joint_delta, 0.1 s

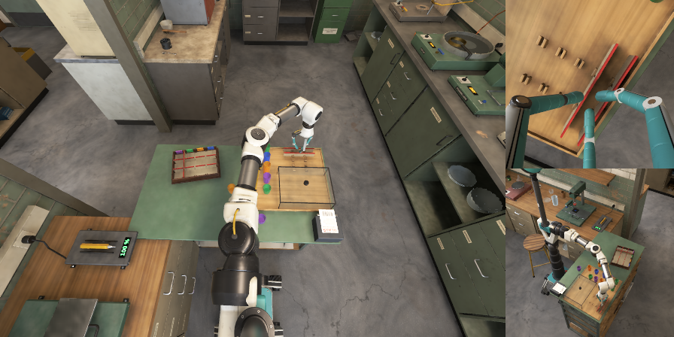R joints 81 91 112 44 -99 -81 -44, -280 -827 77, 1 0 -100, 1 -100 0, 20, tips 0 -17 199, 14 8 200, -14 8 199. Torso joints 438. Base. Head -88 58. Camera -23 -84 1049, 2 -52 -85, -100 -3 0

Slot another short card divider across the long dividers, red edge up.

R504499504503493510501499t500500500i500500500m501500500 E500500
